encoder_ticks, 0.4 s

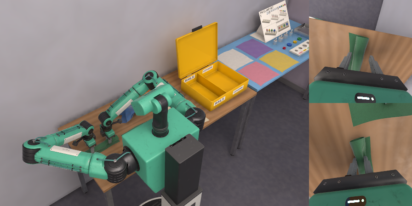R joints 94 5 -116 93 90 -64 -3, 525 64 25, 5 0 -100, -100 -1 -5, 21. L joints 99 44 -120 116 78 -63 -15, 524 199 49, 12 -2 -99, 99 1 12, 55. Torso joints 615. Base. Camera -689 591 1519, 59 -44 -67, -61 -79 -1
3121,2106,724,3108,3069,1322,2018,21,3169,2547,687,3366,2932,1331,1875,55,615,0,0,2048

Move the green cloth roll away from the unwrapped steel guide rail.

3159,2081,670,3211,2856,1341,2235,11,3153,2514,711,3260,3131,1267,1734,55,616,0,0,2048
